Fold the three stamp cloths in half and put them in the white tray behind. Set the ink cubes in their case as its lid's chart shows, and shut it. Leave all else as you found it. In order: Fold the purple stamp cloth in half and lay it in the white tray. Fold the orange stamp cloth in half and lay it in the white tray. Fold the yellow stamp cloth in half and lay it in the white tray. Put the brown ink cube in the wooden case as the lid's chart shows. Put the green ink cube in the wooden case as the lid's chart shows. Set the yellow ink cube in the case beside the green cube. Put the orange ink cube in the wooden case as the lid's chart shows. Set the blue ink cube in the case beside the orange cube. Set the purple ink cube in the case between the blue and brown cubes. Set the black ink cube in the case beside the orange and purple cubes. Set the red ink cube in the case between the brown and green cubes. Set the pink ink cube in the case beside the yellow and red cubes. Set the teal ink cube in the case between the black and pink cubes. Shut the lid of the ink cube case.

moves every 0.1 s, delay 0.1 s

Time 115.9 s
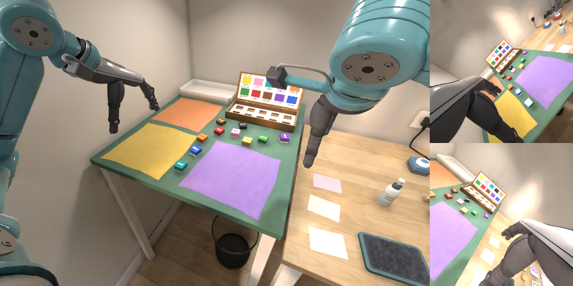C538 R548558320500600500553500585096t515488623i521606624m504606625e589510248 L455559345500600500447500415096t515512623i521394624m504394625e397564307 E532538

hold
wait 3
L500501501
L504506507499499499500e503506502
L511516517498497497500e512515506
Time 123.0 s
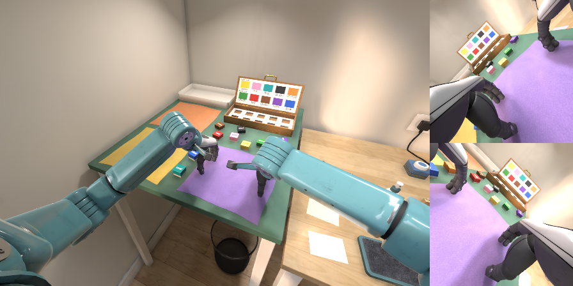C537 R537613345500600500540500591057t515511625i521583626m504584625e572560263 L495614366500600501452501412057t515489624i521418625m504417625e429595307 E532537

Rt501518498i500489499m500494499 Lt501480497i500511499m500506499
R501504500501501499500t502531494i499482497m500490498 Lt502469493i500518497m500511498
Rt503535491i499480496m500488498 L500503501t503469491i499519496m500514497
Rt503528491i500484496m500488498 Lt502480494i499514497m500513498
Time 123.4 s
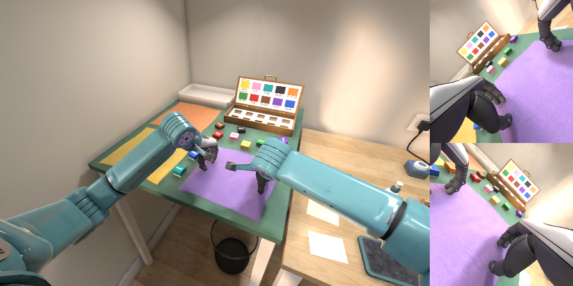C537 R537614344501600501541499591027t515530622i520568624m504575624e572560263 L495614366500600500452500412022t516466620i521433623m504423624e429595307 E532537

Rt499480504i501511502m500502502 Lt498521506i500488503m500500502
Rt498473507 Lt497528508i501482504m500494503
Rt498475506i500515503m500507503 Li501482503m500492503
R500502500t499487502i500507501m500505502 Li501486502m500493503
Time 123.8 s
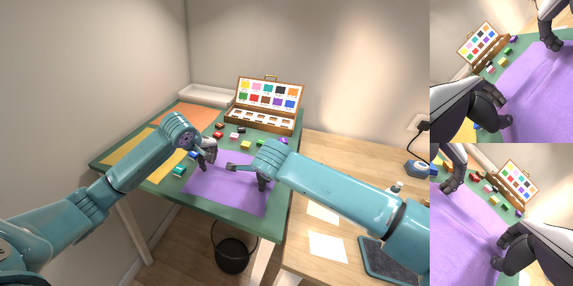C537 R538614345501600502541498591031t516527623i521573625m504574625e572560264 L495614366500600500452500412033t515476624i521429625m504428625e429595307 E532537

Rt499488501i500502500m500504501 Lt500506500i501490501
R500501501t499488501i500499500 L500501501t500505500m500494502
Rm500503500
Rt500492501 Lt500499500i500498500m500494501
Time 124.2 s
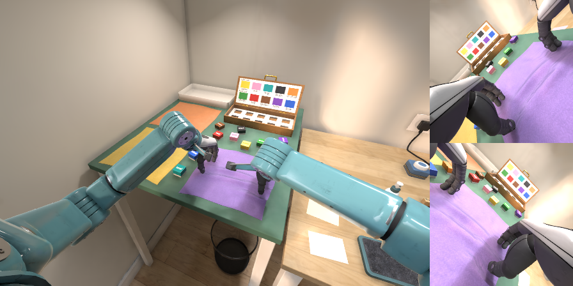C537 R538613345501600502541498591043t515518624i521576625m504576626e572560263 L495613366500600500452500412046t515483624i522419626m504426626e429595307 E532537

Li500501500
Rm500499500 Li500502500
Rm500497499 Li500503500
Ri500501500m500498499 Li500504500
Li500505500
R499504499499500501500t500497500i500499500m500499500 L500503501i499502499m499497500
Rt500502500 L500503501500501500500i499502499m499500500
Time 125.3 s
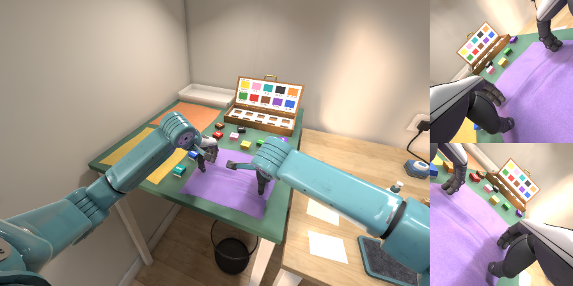C537 R537614345500600500541500591039t514519624i521572625m504574625e572560264 L495614366500600501451501413031t515474624i521428625m504427625e428595307 E532537

Lt499516503i500492502m500496501
Rt501510499i500496500m500498500 Lm500492502
R501503501t501505499m500499500 Lm500491502
Rt500501500m500499501 Li500492501m500492501
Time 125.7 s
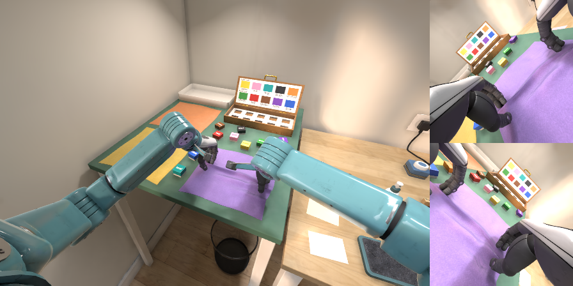C537 R537614345500600500541500591026t515527623i521565624m504569624e572560264 L495614366500600501451500413027t516473623i521432624m504430624e428595307 E532537

Ri500501500 Lt500505501i500493501
Rt500499501 Li500493501m500494501
R500501501500500500500t500500501 L500501501
Rt500501500 Li501495500m500498501
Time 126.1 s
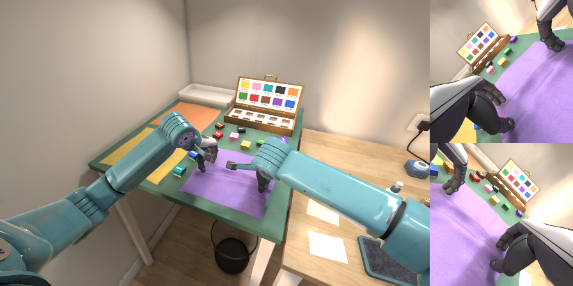C537 R537614345500600501541499591026t515526624i521566624m504568625e572560264 L495614366500600501451501413039t515480624i521427625m504424625e428595307 E532537

Ri500499501m500499500 Lt500503500i501495500
Lm500499501
Ri500499500 Lt499503500i500499500m500500501
Rm500499500
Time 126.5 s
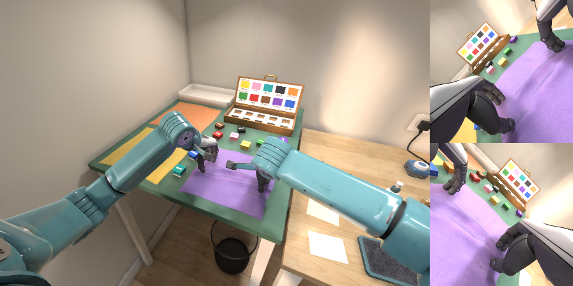C537 R537613345500600501541499591026t515526624i521565625m504568625e572560263 L495613366500600501451500413043t515481624i522422625m504424625e428595307 E532537

Rt501506499i500496499m500497500 Li500502500
R501502500t502517496i500490497m500494498 L500503500i500503500m499500500
R501503500t503527491i499484495m500491497 Lt500501500i500503500m499501500
Rt503527490i499483494m500490497
Rm500492498
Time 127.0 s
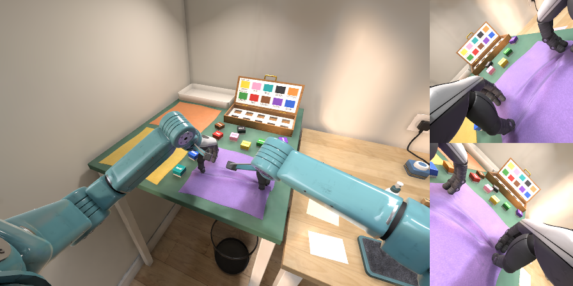C537 R537614344500600501541499591003t517541620i521556622m504562623e572560263 L495613366500600501451501413042t515482624i522425625m504424625e428595307 E532537

Ri500486495m500493498 Lm500501500
Rt502517492i500485494m500494498 Lt500500501m500502500
Rt502518492i499484494
Rt501519491i498484493m500494498 Lt500499500
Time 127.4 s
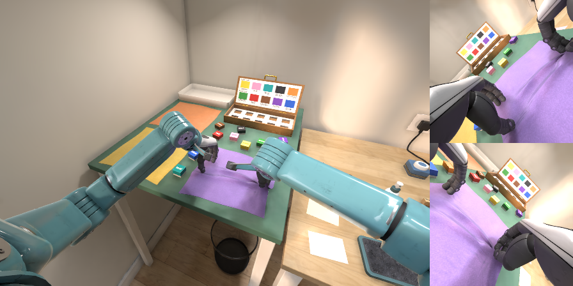C537 R537614345500600501541499591000t517544620i522556623m504556622e572560263 L495614366500600501451501413042t515482624i521425625m504424625e428595307 E532537

Ri498483493 Lm500502500
Rt502520490i499482492m501493498
hold
Rt502521490i499482492 Lt500499500
R500503500m500493497 Lm501501500
hold
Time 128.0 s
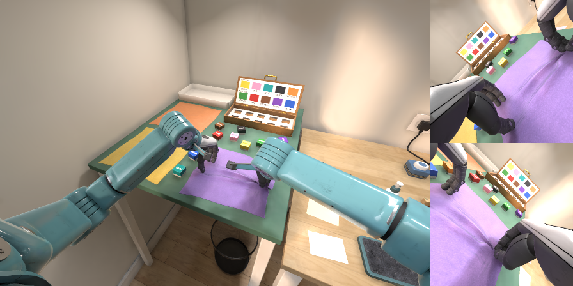C537 R537614345500600501541499591000t516544621i518555624m505554623e572560263 L495613366500600501451500413041t515481624i521426625m504426625e428595307 E532537

Ri502482492
hold
Rt502520490
Rt501520490i497482492m501492497 Lt500498500
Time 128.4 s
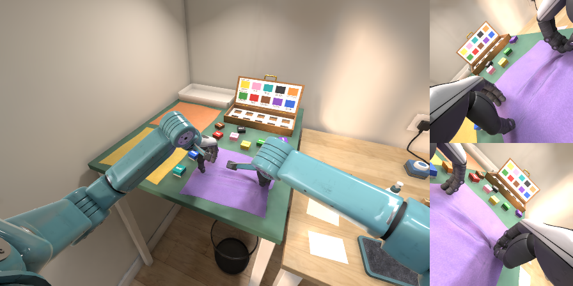C537 R538614345500600501541499591000t518546620i523553624m504554623e572560263 L495613366500600500451500413041t515481625i522426625m504426625e428595307 E532537

Li499501500
Lm500501500
Rt501519490i495481491m500493496
hold
hold
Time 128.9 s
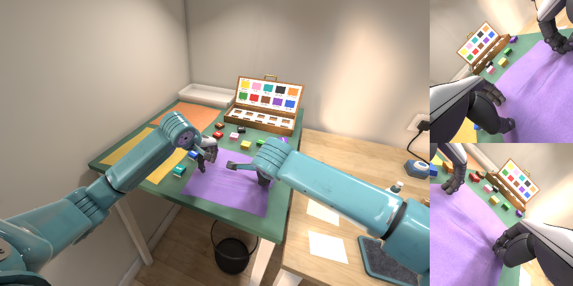C537 R537614345500600501541499591000t517548620i524553625m504552623e572560263 L495614366500600501451500413039t515480625i521426625m504426625e428595307 E532537

Rm501493497
L500502500
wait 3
Li501500500m499501500
hold
hold
Lt500499499
hold
hold
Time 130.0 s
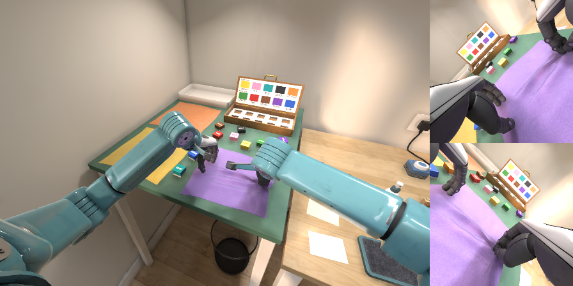C537 R537614345500600501541499591000t517548620i522553625m505552624e572560263 L495614366500600501451501413039t515480624i522426625m504426625e428595307 E532537

Lt500501500m500501500
Li500499500
hold
hold
Lm501500500
Li499499501
hold
Li499499500
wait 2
R501502500 L500501501m499500500
R501501500 L500500501
R501500500 L500499500i500499500
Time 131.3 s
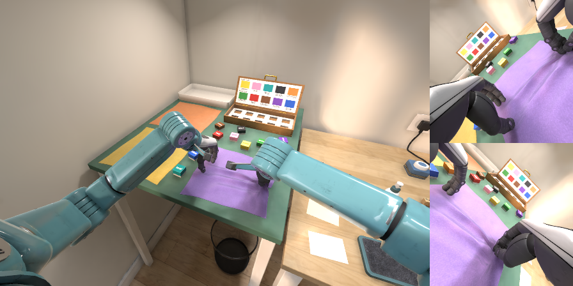C537 R537614345500600501541499591000t517548620i522553625m505552624e572560263 L495614366500600501451501413039t515480624i521426625m505426625e428595307 E532537

R501498500 L500497500
R501497500
R500496500i497480490 L501496500
R499497500 L501497500i500501500
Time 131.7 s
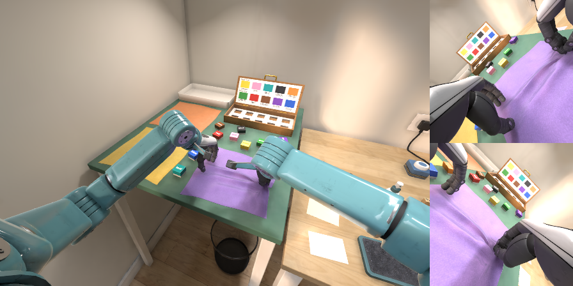C537 R537613344500600501541499591000t517548620i522553625m505552624e572560263 L495613366500600500451500413039t515480624i521425625m504426625e428595307 E532537

R499497500 L501497500
R499497500 L500497500
R500497501 L500497500
R500497501 L500497500
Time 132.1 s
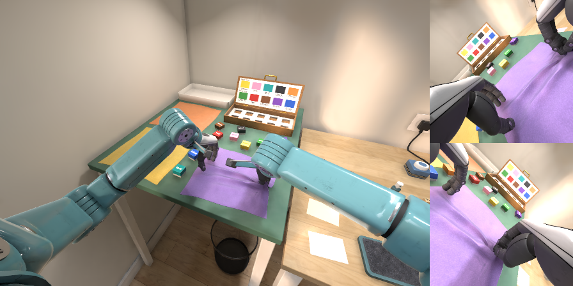C537 R537612344500600501541499591000t517548620i522553625m505552624e572559263 L495611366500600500451500413039t515480624i521426625m504426625e429594308 E532537

hold
R500499500
hold
hold
hold
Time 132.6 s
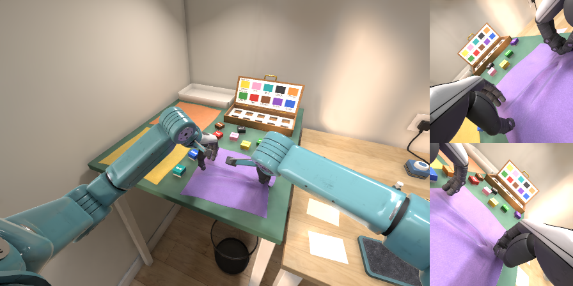C537 R537611345500600501541499591000t517548620i522553625m505552624e572558264 L495611366500600500451500413039t515480624i521426625m504426625e429594308 E532537

R500497500501500499500 L500496500
R500493500 L500493500501500499500
R500490500502500499500 L500490500502500499500
R500489500502500499500 L500490500502500499500
R499488500502500499500 L501488500502500499500
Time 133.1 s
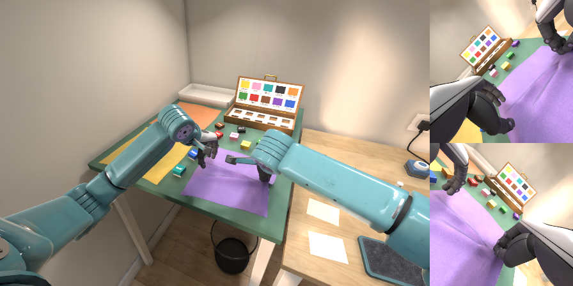C537 R537608345501600502541497591000t517548620i522553625m505552624e573557264 L495608366501600502451502413039t515480624i521426625m504426625e429594309 E532537

R499488500502500499500 L501488500502500498500
R500488500502500499500 L500488500503500498500
R500488500502500499500 L500488500503500499500
R500490501502500499500 L500489500502500499500
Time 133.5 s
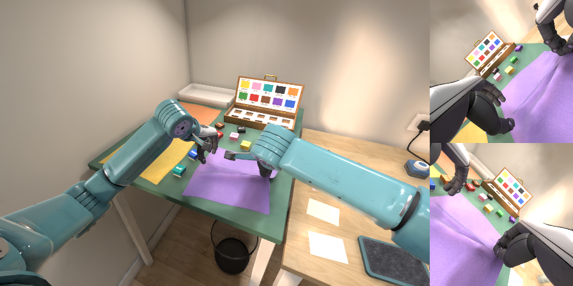C537 R537603345503600506541494591000t517548620i522553625m505552624e574555264 L496603366503600505451506413039t515480624i521426625m504426625e429593309 E532537

R500492501 L500491500
R500495500501500500500 L500495500501500500500
hold
hold
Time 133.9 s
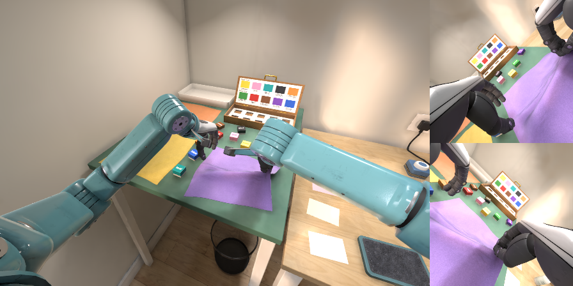C537 R537599345504600508541492591000t517548620i522553625m505552624e574554264 L496599366504600507451509413039t515480624i521426625m504426625e429592310 E532537

hold
L500502500t500501500i500499500m500499500
L500506499499499500500t500507500i500494500m500494500
L501510497498499501500
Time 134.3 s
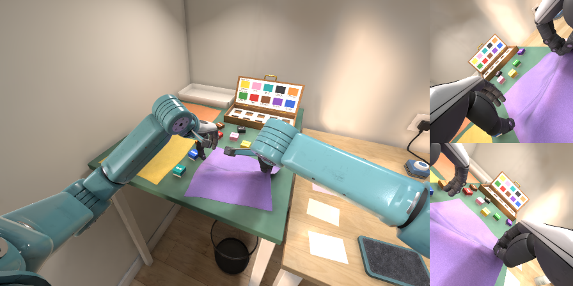C537 R537599345503600508541491591000t517548620i522553625m505552624e574554264 L496600366504600508451509413040t515481624i521426625m504425625e429592310 E532537

L501514496497499501500
L501516496497499501500
L501517496497499501500
L501517495497499502500
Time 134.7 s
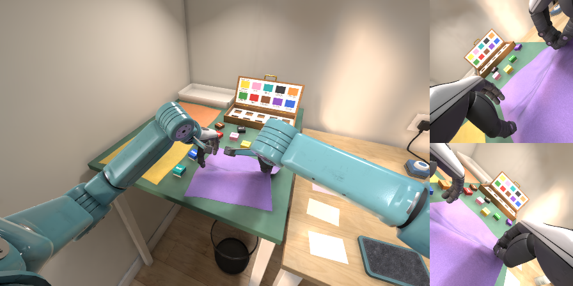C537 R537599345503600508541491591000t517548620i522553625m505552624e574554264 L496606364502600504453504412051t515487624i521420625m504420625e429594309 E532537

L500515496498499502500
L500513497498499501500
L500510498
L500506499
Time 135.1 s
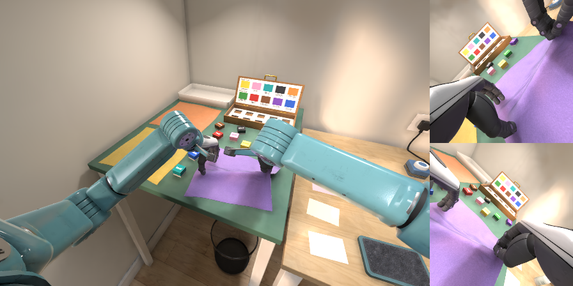C537 R537599345503600508541491591000t517548620i522553625m505552624e574554264 L496612363500600500454500411052t515487624i521420625m504420625e429596307 E532537

L500504500
L500504500
L500503500
hold
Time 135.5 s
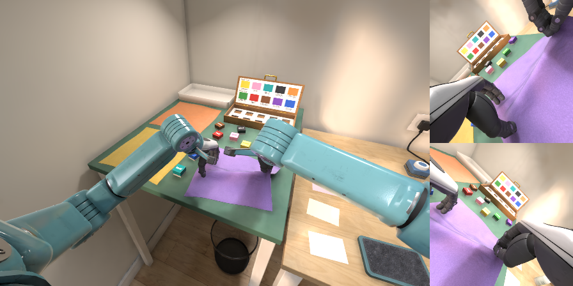C537 R537599345503600508541491591000t517548620i522553625m505552624e574554264 L496614362500600500454500411051t515487624i521420625m504420625e429596306 E532537

Lm501499500
Li501499500
Lt500497500i500502500m500502500
Lt500495500i500505500m500504500
hold
Lt500495500i500505500m500504500
Li500505500m500504500
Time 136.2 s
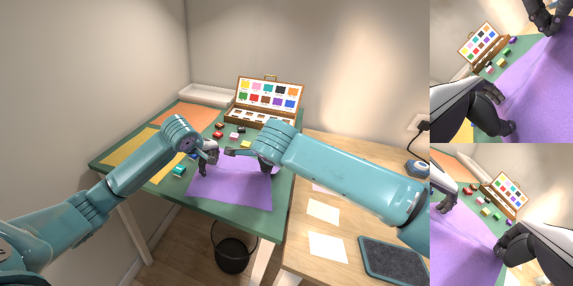C537 R537599345503600508541491591000t517548620i522553625m505552624e574554264 L496614363501600500454501411046t515484624i521423625m504423625e429596306 E532537

Lt500496500i500505500m500504500
Li500505500m500504500
Lt500497501i500506500m500504501
Lt500497500m500504500
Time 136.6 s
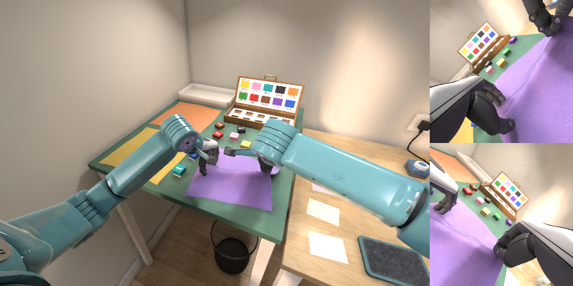C537 R537599345503600508541491591000t517548620i522553625m505552624e574554264 L496613363501600500454501411039t515480624i521425626m504428625e429596306 E532537

Lt500496500i500507500m500505500
L500502500t500495500i500506500m500506500
Lt500495500i500507499m500505500
Lt500495500i500508499m500505500
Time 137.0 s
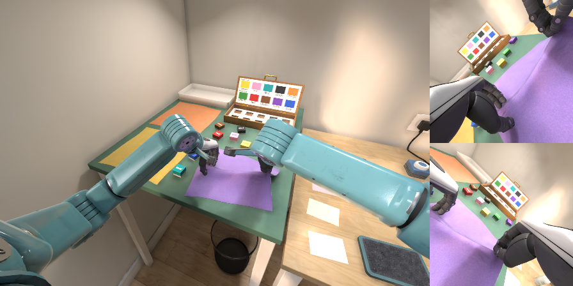C537 R537599345503600508541491591000t517548620i522553625m505552624e574554264 L496613363501600501454501411031t515477624i521429626m504433625e429596306 E532537

Lt500495500i500503499m500506500
Lt500495500
Lt500494500m500506500
Lt500495500m500501500
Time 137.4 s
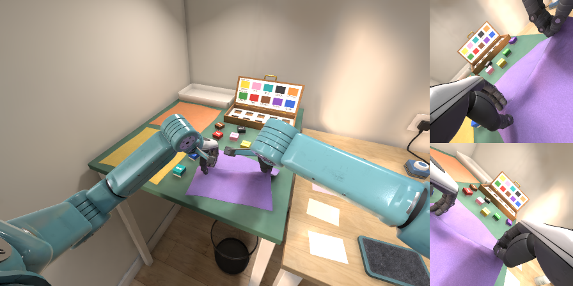C537 R537599345503600508541491591000t517548620i522553625m505552624e574554264 L496613363501600501454501411021t515472625i521435625m504438626e429596306 E532537

Lt500494500
Lt500494500
Lt500494500
Lt500494499
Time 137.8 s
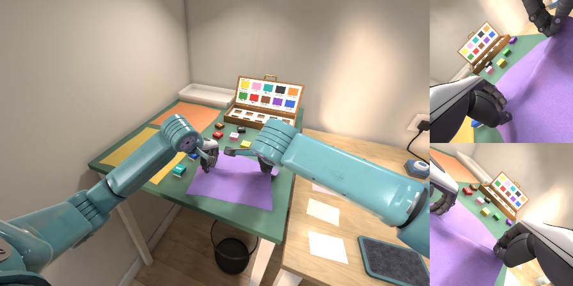C537 R537599345503600508541491591000t517548620i522553625m505552624e574554264 L496613363501600501454501411015t515466625i521434625m504439625e429596306 E532537

Lt500493499
hold
Lt500496500
Lt500496500
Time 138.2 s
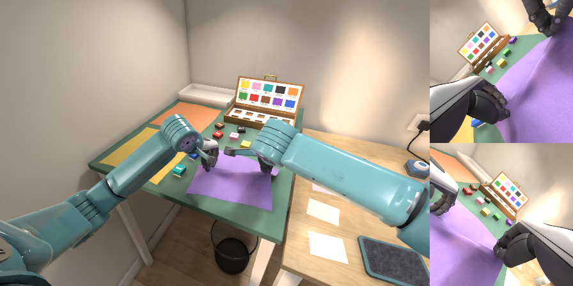C537 R537599345503600508541491591000t517548620i522553625m505552624e574554264 L496613363501600501454501411009t515460624i521434625m504439625e429596306 E532537

Lt500496500
Lt500496500
Lt500496500
Lt500495498i500503500m500503499
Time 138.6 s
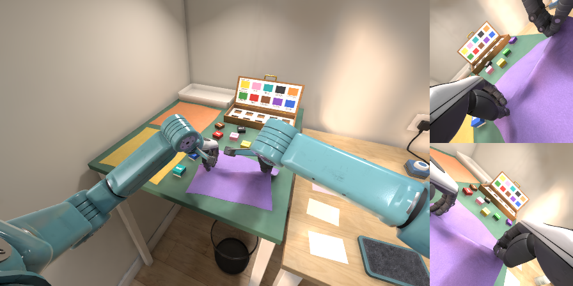C537 R537599345503600508541491591000t517548620i522553625m505552624e574554264 L496613363501600501454501411006t515457625i521434625m504438626e429596306 E532537

Lt502483492i500511497m500508497
Lt503470486i499520494m500513495
Lt503470485i499520493m501513495
Lt503471485
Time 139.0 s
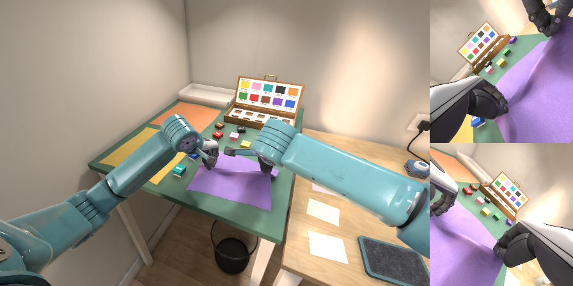C537 R537599345503600508541491591000t517548620i522553625m505552624e574554264 L496614363501600500454501411000t516452623i521437625m504442625e429596306 E532537

hold
Li499520492m500511495
hold
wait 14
R501498501501499500500 L499493500501500500500
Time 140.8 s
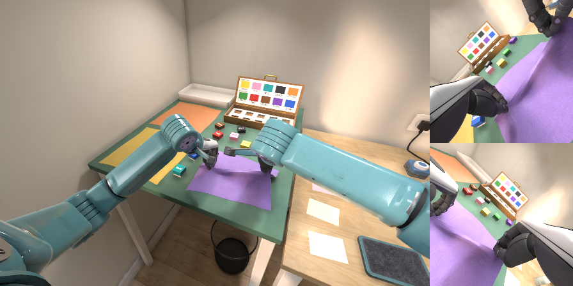C537 R537599345503600508541491591000t517548620i522553625m505552624e574554264 L496613363501600500454501411000t516451624i520437625m504442625e429596306 E532537

R501495501501498499500 L499485500502501499500
R501493500501498499500 L499479501503501499500
R500494499501498500500 L499478500503501499500
R500495500501497500500 L499477500503501498500
